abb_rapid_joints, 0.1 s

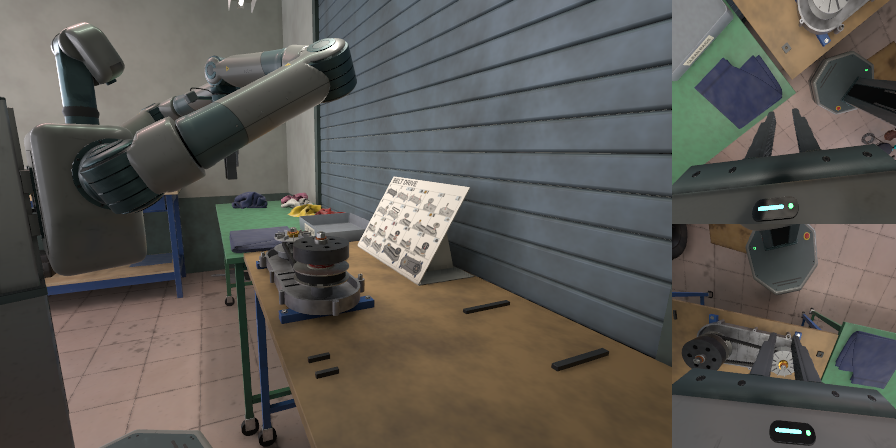R joints 119 25 -77 127 -55 93 125, 368 -55 1123, 1 0 -100, 33 94 0, 28. L joints 121 43 -89 108 118 -104 15, 518 230 1141, 0 0 -100, -80 -60 0, 31. Torso joints 626. Base. Camera -72 -932 1188, 67 71 -21, 72 -69 -1
T_ROB_R: MoveAbsJ [119.4,25.3,-77.0,126.5,-54.5,93.4,124.7], vmax, fine, tool0;
T_ROB_R: g_MoveTo 28.2;
T_ROB_L: MoveAbsJ [120.7,43.3,-89.2,107.8,117.9,-103.5,14.6], vmax, fine, tool0;
T_ROB_L: g_MoveTo 31.5;
Set_torso [626.5];
Set_base [0.0,0.0,0.0];

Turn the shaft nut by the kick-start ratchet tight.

T_ROB_R: MoveAbsJ [121.0,24.0,-73.7,127.1,-50.6,93.5,122.7], vmax, fine, tool0;
T_ROB_L: MoveAbsJ [120.7,43.3,-89.2,107.8,117.8,-103.5,14.6], vmax, fine, tool0;
Set_base [0.0,0.1,0.0];
